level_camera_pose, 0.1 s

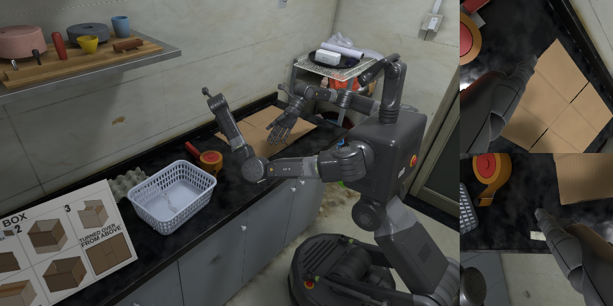R 228 721 1122, -31 26 -91, -36 86 37, 28, tips 56 104 75, 26 141 100, 4 153 102, -18 145 97, -40 121 88. L 27 708 1260, 63 26 74, 45 -89 -7, 28, tips 55 -104 75, 26 -140 101, 4 -153 102, -18 -145 98, -40 -121 88. Base. Camera 934, 1 60 80, 100 -2 0
R557680531469526409464586537028t500500500i500500500m500500500r500500500l500500500 L507677565563526574545411493028t500500500i500500500m500500500r500500500l500500500 B500500500

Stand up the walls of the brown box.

R553669530452490413479598501028t500499501i501502497l499502497 L507677565563526574545411493029i501497496r500500501l499498497
